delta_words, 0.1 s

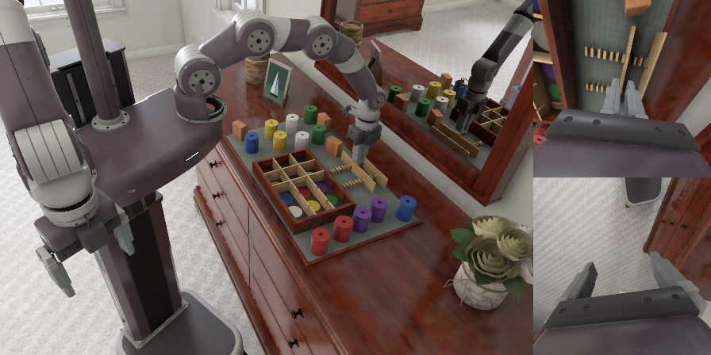R -255 516 381, 0 100 0, 65 0 76, 94. L 316 794 1026, -1 100 -1, 91 1 42, 13. Base. Camera 877, 1 65 76, 100 -2 0

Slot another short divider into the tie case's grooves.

R left 1 L right 1 down 11 tipaway 0 B500500500
